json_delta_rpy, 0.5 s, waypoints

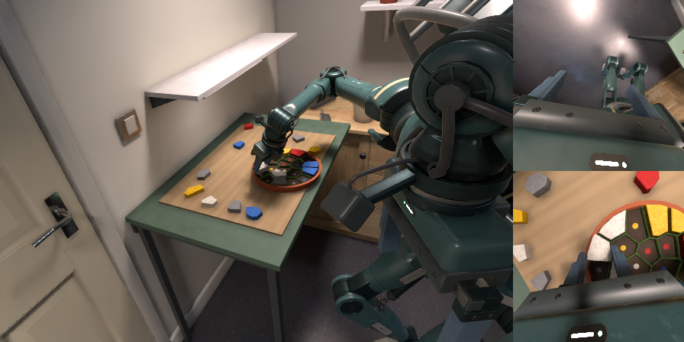R 411 -378 70, 31 -34 -89, -74 -68 0, 44. L 284 306 347, 0 0 -100, 0 -100 0, 110. Base. Camera 423 489 626, 1 -83 -55, -99 6 -10

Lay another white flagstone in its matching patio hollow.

{"right": {"position": {"x": -0.5, "y": -0.4, "z": -21.0}, "grip": 0.35}, "left": {"position": {"x": 0.5, "y": -0.4, "z": 0.1}}, "base": {"forward": -0.1, "left": -0.2, "turn_left": 0.0}}
